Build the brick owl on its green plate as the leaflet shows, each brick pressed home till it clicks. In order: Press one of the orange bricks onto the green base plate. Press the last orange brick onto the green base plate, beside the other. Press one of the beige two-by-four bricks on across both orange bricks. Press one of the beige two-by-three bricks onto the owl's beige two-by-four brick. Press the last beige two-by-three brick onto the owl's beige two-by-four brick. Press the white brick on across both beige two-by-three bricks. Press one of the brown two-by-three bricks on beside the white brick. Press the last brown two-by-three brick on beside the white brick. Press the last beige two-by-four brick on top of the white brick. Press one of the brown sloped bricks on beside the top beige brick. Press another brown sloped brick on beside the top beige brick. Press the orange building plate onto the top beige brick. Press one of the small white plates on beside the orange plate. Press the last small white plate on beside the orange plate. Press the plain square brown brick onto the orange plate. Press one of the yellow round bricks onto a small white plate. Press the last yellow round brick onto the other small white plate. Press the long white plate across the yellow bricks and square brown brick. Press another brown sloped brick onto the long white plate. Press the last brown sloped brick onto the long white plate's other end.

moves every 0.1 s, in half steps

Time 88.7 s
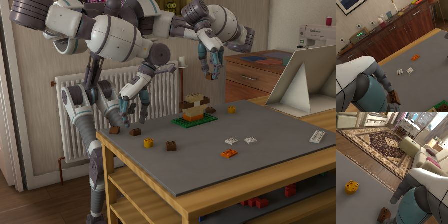C519 R466623588500600500418500442022t521528654i522588655m508554593e390523577 L536588620502600496443504582012t521464653i523419655m509444579e585574732

R500502500 L473576559e502532544
L489586522e498536530
L496572505502498501500
L500546500
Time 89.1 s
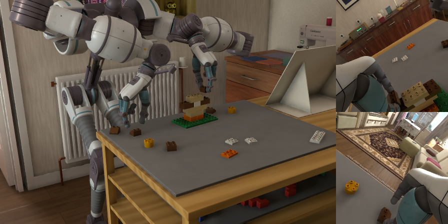C519 R466623588500600500418500442022t521528654i522588655m508554593e390523577 L532603628502600498441503581012t521464653i523419655m509444579e585581739

L500520500
L500508500
hold
hold
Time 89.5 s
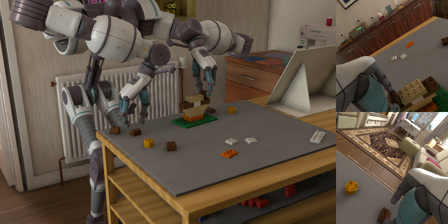C519 R466623588500600500418500442022t521528654i522588655m508554593e390523577 L532606628502600498441503581012t521464653i523419655m509444579e584582739

hold
R500502500 L497500500
R500504500 L496502499502498501500
R501506498500502500500 L496504499
R501506498 L497506497500498503500
